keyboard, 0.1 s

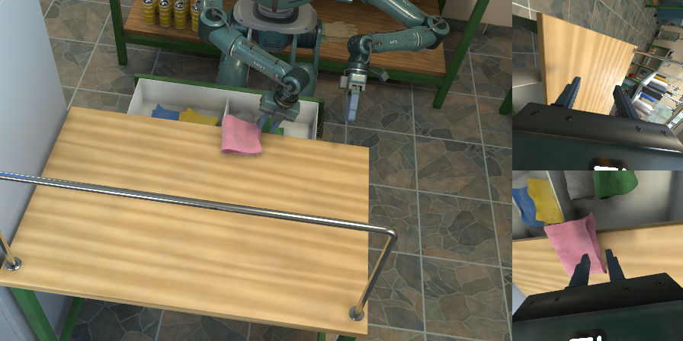R 127 1347 1215, -31 95 2, 95 31 -8, 29. L 364 1263 1191, -10 65 -75, -7 -76 -64, 60. Base. Camera 2210, 6 79 61, 100 -7 0

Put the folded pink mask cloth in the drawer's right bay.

R> r8 w4 e1 l2
